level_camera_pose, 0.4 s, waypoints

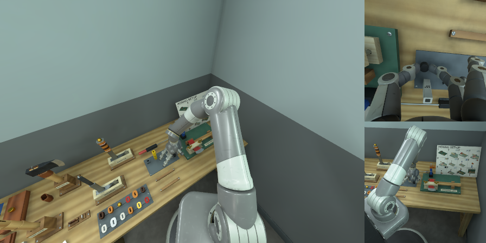R -63 875 462, -4 100 -2, -81 -4 -59, 18, tips 0 -24 176, 30 108 170, 0 17 177, -30 104 172. Base. Camera 916, 0 73 68, 100 0 0
R484719365496600498419496441018t500500500i500500500m500500500r500500500 B500500500

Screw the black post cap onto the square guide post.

R489702376496600499403496478003t500509497i500496503m500489496r500494504
